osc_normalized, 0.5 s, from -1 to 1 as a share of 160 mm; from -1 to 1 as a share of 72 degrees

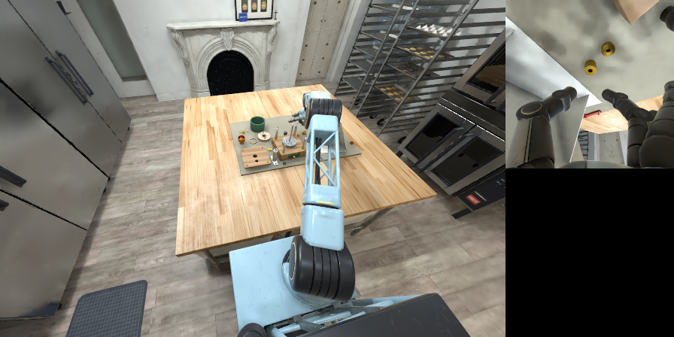R 979 -455 1016, 31 -30 -90, 69 72 0, 45, tips 0 -36 176, 30 124 157, 0 33 178, -30 120 161. Base. Camera 15 186 1794, 62 -14 -77, -22 -98 0

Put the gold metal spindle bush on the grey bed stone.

[0.004, 0.004, -0.121, 0.000, 0.000, 0.000, 0.41, 0.000, 0.000, 0.000, 0.000, 0.000, 0.000, 0.000, 0.000, 0.000, 0.000, 0.012, -0.006, 0.000, 0.000, 0.000]
